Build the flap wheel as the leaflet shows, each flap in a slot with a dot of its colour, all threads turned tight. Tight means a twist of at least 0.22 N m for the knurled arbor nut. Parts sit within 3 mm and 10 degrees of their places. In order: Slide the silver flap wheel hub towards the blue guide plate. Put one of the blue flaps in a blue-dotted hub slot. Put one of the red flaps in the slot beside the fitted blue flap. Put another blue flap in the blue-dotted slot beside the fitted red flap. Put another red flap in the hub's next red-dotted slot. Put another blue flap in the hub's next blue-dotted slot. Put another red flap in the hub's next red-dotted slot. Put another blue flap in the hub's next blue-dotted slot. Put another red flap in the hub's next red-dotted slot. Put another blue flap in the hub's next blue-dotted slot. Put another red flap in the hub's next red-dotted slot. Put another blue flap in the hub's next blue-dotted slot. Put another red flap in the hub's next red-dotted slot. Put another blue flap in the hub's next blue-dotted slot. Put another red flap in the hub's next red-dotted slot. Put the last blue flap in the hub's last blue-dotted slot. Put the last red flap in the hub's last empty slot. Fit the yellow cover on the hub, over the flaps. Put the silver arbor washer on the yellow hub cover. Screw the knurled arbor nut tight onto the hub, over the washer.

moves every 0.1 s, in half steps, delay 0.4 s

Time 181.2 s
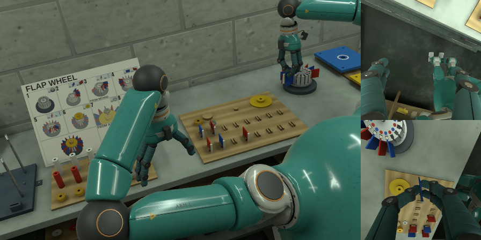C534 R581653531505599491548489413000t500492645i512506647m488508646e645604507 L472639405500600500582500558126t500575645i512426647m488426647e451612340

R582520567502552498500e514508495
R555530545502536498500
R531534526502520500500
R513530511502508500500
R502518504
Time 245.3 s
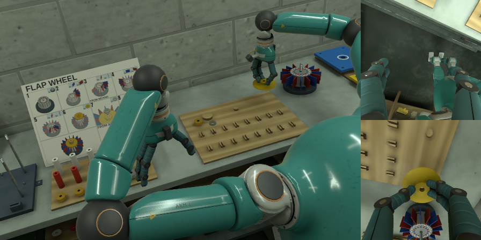C534 R558662539500600500453500588022t500481645i512519646m488520646e629616517 L472639405500600500582500558126t500575645i512426647m488426647e451612340

R523500513500594500500e516490493
R523500513500594500500e518494493
R523500513500594500500e516498495
R523500513500594500500e516498495
R525500513500594500500e516498495
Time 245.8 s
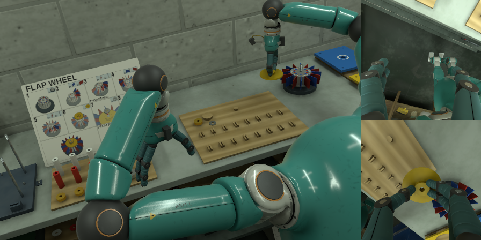C534 R565656543500600500538500593022t500481645i512519646m488520646e632613515 L472639405500600500582500558126t500575645i512426647m488426647e451612340

R525500513500594500500e516494493
R523500513500594500500
R523498513500594502500
R525500513500594500500
R525500513500594500500
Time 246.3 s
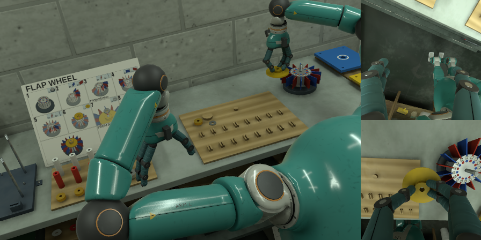C534 R572656547500600500596500529022t500481645i512519646m488520646e637611513 L472639405500600500582500558126t500575645i512426647m488426647e451612340

R525500513500594500500
R525500513500594500500e514496493
R523500513500594500500e512494493
R523498511500594502500e512496495
R523500513498596502500e512500495
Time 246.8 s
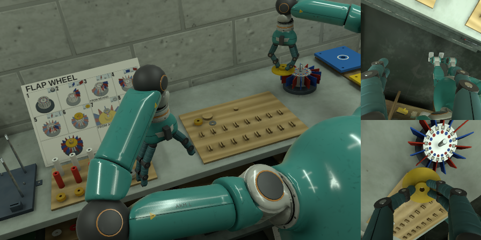C534 R578656550500600500583500445022t500481645i512519646m488520646e641611512 L472639405500600500582500558126t500575645i512426647m488426647e451612340

R525500513498596500500e510498495
R525500513500594500500
R523498513500594500500
R523500513500594500500
R523500513500594500500
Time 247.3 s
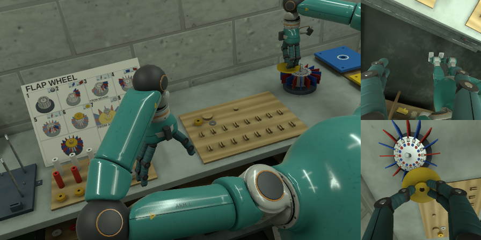C534 R585656554500600500509500400022t500481645i512519646m488520646e644611510 L472639405500600500582500558126t500575645i512426647m488426647e451612340

R525500513500594500500
R525500513500594500500e508496494
R525500513500594500500e508494492
R523498511500594502500
R521500511500590502500
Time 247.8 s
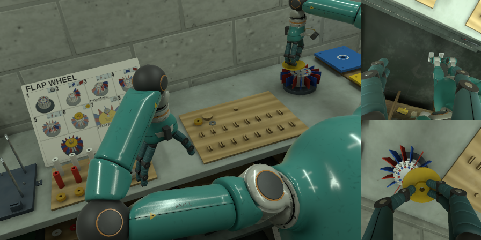C534 R591656558500600500429500430022t500481645i512519646m488520646e647611509 L472639405500600500582500558126t500575645i512426647m488426647e451612340

R521500511500582500500
R518504509500562500500
R512506507500540500500
R506508502500520500500
R500508500500508500500
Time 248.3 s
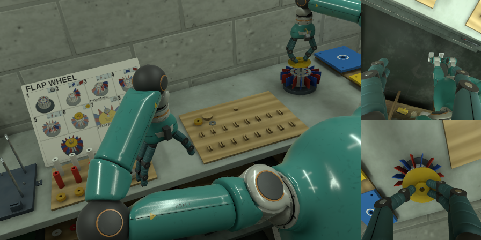C534 R597656561500600500400500508022t500481645i512519646m488520646e649611508 L472639405500600500582500558126t500575645i512426647m488426647e451612340

hold
hold
hold
hold
hold
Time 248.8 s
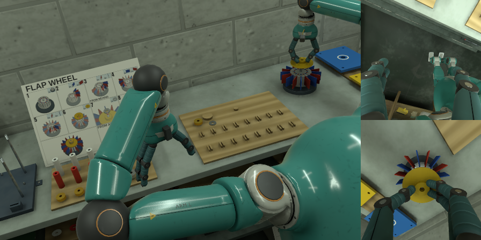C534 R600657562500600500406500535022t500481645i512519646m488520646e650611508 L472639405500600500582500558126t500575645i512426647m488426647e451612340

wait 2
R500500502500500498500
R500500502500500496500
R500502502500500496500
R500504500
R500506500
R500506500
R500508500
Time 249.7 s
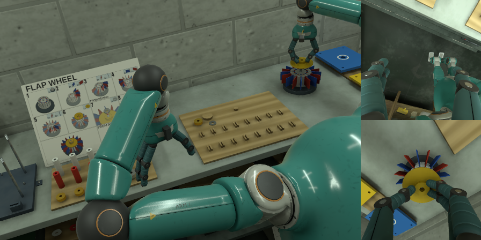C534 R599658562502600500406502535022t500481645i512519646m488520646e649611508 L472639405500600500582500558126t500575645i512426647m488426647e451612340

R500510500
hold
hold
R502500500
hold
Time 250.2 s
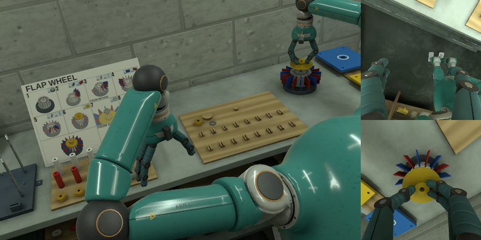C534 R599659562502600500406502535022t500481645i512519646m488520646e649611508 L472639405500600500582500558126t500575645i512426647m488426647e451612340

R502502500
R502512500
R500524502
R500528502
R502526500
R502520500
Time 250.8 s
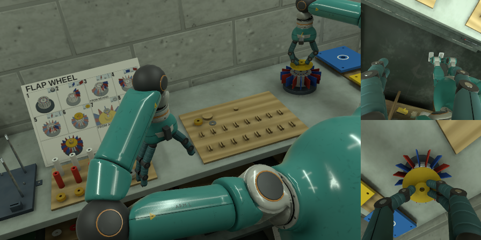C534 R599660562502600500406502535022t500481645i512519646m488520646e650612508 L472639405500600500582500558126t500575645i512426647m488426647e451612340

R502514502t500511496i500491498m500492498
R502516502t500504499i500497500m500497500
Rt500499500i500501500m500501500
Rt500498500i500503500m500503500
Rt500497500i500504500m500504500
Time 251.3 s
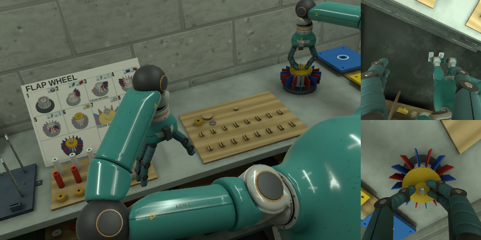C534 R599665562502600501406502535022t500481645i512519646m488520646e651613509 L472639405500600500582500558126t500575645i512426647m488426647e451612340

Rt500497500i500505501m500505501
hold
Rt500497501i500505502m500506502
Rt500496501i500506502
R502510500m500507502
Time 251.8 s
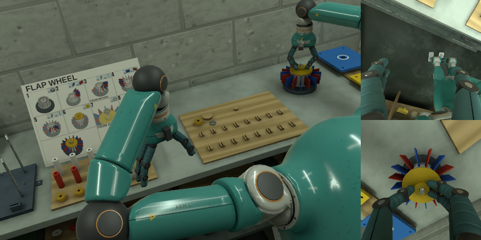C534 R599665562502600501406501535025t500478645i512520645m488521645e651613509 L472639405500600500582500558126t500575645i512426647m488426647e451612340

R502502500t500495501i500507502
R500488502m500507502
R498472502t500497501i500505502
R498460500i500501501m500499500e492482498
R500460498t500501500i500498500m500496499
R500470500t500501500
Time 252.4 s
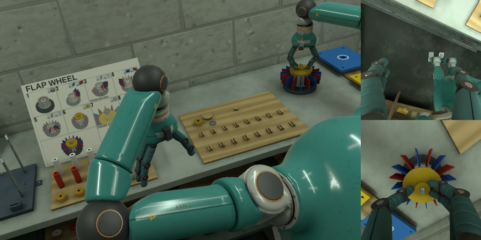C534 R600665562502600500406502535031t500476645i512523646m488525646e651613509 L472639405500600500582500558126t500575645i512426647m488426647e451612340

R500484500
Rm500499500
hold
hold
Rt500497501i500502500m500503501
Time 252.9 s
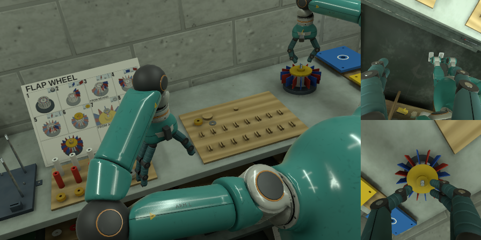C534 R600657562502600500406502535035t500474645i512526647m488526646e649610508 L472639405500600500582500558126t500575645i512426647m488426647e451612340

Rt500486504i500514503m500514504
Rt500468504i500531503m500527503
Rt500461500i500537500m500540500
Rt500468497i500534497m500536497
Rt500481496i500522496m500523496
Rt500489497
hold
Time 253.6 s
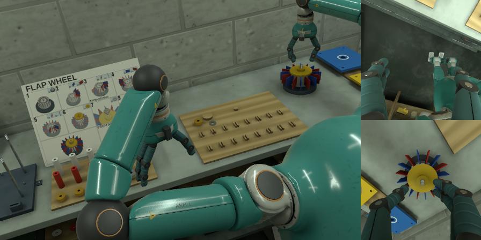C534 R600656563502600500406502535062t500460650i512539650m488538650e649610508 L472639405500600500582500558126t500575645i512426647m488426647e451612340

Rt500497499
R496500498500498500500t500509500i500492500m500492500
R492500496500492500500t500513500i500488500m500488500
R479500489500474500500t500511500i500489500m500489500
R459500480500452500500t500508499i500490499m500490499
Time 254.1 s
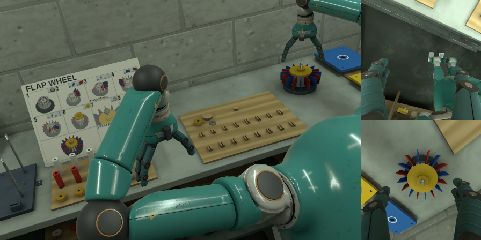C534 R600656562502600500406502535126t500425646i512573647m488573647e649610508 L472639405500600500582500558126t500575645i512426647m488426647e451612340

R442500469500430500500t500507500i500489500m500489500
R430500462500414500500t500506500i500489500m500489500
R422498459500408500500t500506500i500488500m500488500
R420498457500406500500t500507499i500489496m500489496e463490510
R420500457500404500500t500508500i500488492m500488492e461490510
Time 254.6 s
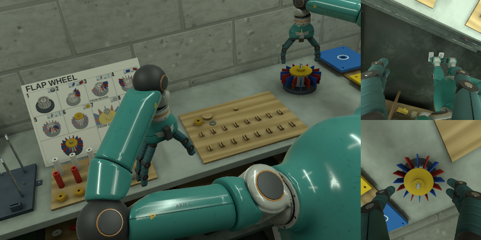C534 R595656560502600501401502516105t500438646i512560647m488560647e648610509 L472639405500600500582500558126t500575645i512426647m488426647e451612340

R420500455498404500500t500508500i500487485m500487485e457492510
R422500457498406500500t500509497i500488488m500488488
R422500457500406500500t500509493i500491492m500491492
R420500457500404502500t500509489i500497497m500497497
R420500457500404500500t500512487i500497499m500497499
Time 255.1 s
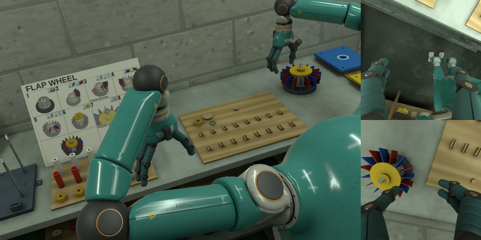C534 R575656549501600502424502436075t500449645i512541643m488541643e639608511 L472639405500600500582500558126t500575645i512426647m488426647e451612340

R422500457500404500500t500511491
R422500457500404500500t500506498e438496502
R420500457500404500500t500499504i500496499m500496499
R420500455500406500500t500496501i500500501m500500501
R422506457500406500500t500500497i500501500m500501500
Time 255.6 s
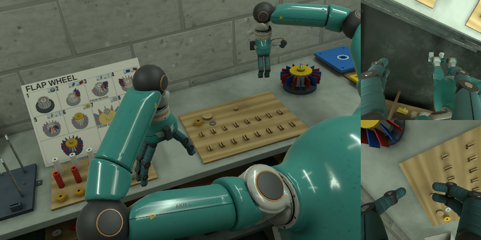C534 R553656537500600501503501400047t500464635i512528631m488528631e625608514 L472639405500600500582500558126t500575645i512426647m488426647e451612340

R422514457500404500500t500503496
R422532457500404500500
R422552457502404500500t500502499
R422566457502406500500t500502500
R426570460502410500500t500501500e431536486
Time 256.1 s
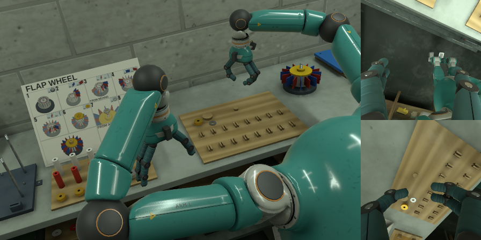C534 R532656525499600500580500440041t500468632i512526631m488526631e606609515 L472639405500600500582500558126t500575645i512426647m488426647e451612340

R438572466502424500500e443536487
R455570475500444500500e459536490
R473558486500466502500
R488538493500486502500
R498516498
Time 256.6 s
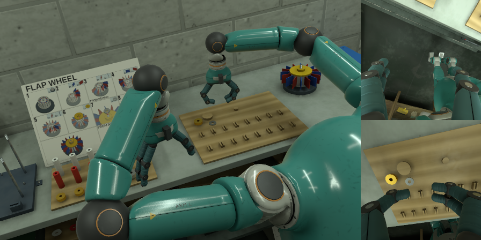C534 R511670513500600500597500524038t500472629i512527630m488527630e586618512 L472639405500600500582500558126t500575645i512426647m488426647e451612340

hold
R502502500500500500500
R500500500
hold
hold
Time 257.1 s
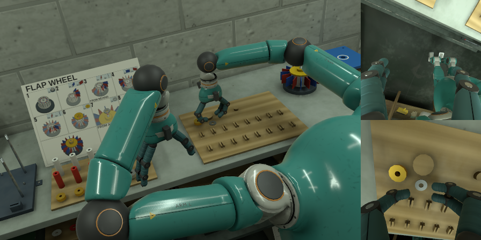C534 R504683509500600500586500551038t500472629i512527630m488527630e580624511 L472639405500600500582500558126t500575645i512426647m488426647e451611340

R500500500
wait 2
R500512500
R500524498
R500526498
R500520500
R500514500
R500510500t500504500i500496500m500496500
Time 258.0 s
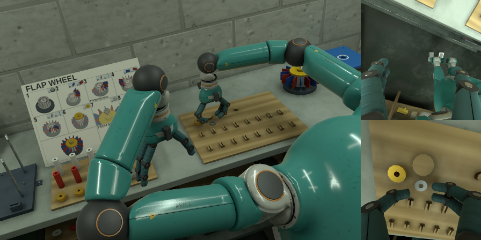C534 R504684509500600500586500551038t500472629i512527630m488527630e580625511 L472639405500600500582500558126t500575645i512426647m488426647e451611340

Rt500505500i500495500m500495500
hold
Rt500503500i500496501m500496501
Ri500496501m500496501
Rt500502500i500496500m500496500
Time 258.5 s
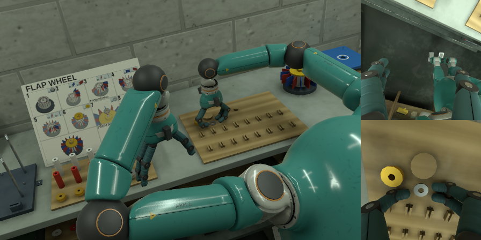C534 R505689509500600500586500551037t500472630i512527630m488527630e580627511 L472639405500600500582500558126t500575645i512426647m488426647e451611340

Rt500503500i500495500m500495500
Rt500504500i500495500m500495500
hold
Rt500503500i500496500m500496500
Rt500499500i500500501m500496500
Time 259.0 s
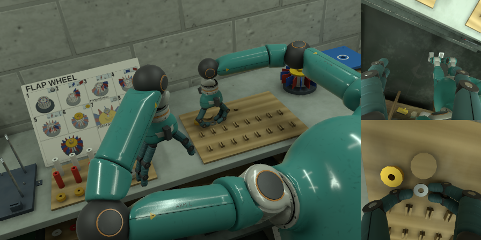C534 R505689509500600500586500551026t500477629i512520630m488520630e580627511 L472639405500600500582500558126t500575645i512426647m488426647e451611340

Rm500500501
Rt500502499i500499499m500499499
Rt500503499i500498499m500499499
Rt500504499i500497499m500498499
R500496500
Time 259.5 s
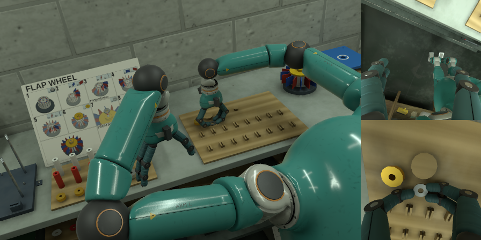C534 R504689509500600500586500551019t500480630i512517631m488515630e580627511 L472639405500600500582500558126t500575645i512426647m488426647e451611340

R500488500
R500482500m500497499
R500480502
R500482502
R504478502
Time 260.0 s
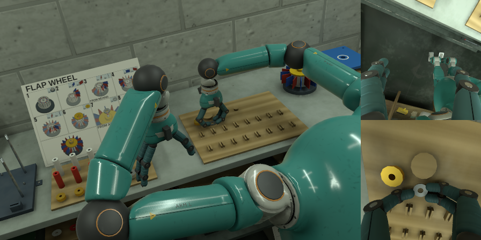C534 R504688509500600500586500551019t500480630i512517631m488515630e580627511 L472639405500600500582500558126t500575645i512426647m488426647e451612340

R521462511
R543446522
R572438538
R595434554
R609434560
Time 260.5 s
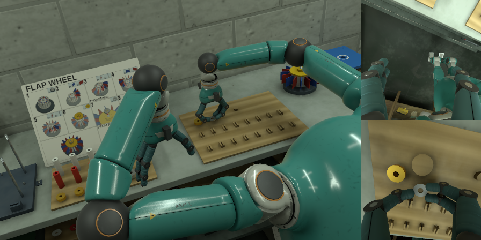C534 R505682510500600500586500551019t500480630i512516631m488514630e580625511 L472639405500600500582500558126t500575645i512426647m488426647e451612340

R615442563e607470512
R617460563
R617476563
R616490565500500498500
R616498565
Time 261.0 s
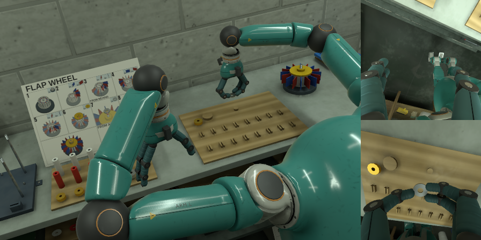C534 R528665523499600500586501551019t500480630i512516631m488514630e600617516 L472639405500600500582500558126t500575645i512426647m488426647e451612340

R617502563
R615500563
R616500565
R615500563e565500478
R611500560e555496477
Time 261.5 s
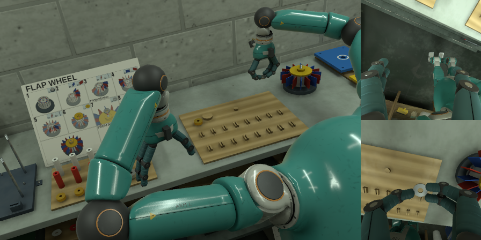C534 R560661540500600500586500551019t500480630i512516631m488514630e628615517 L472639405500600500582500558126t500575645i512426647m488426647e451612340

R601500554
R576504540
R549506527
R523508513502500498500
R508508504
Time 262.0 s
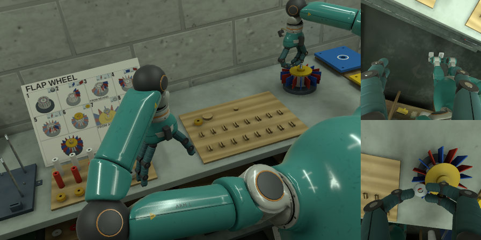C534 R590661557499600499586501551019t500480630i512516631m488514630e647616511 L472639405500600500582500558126t500575645i512426647m488426647e451612340

hold
hold
R498500500
hold
hold
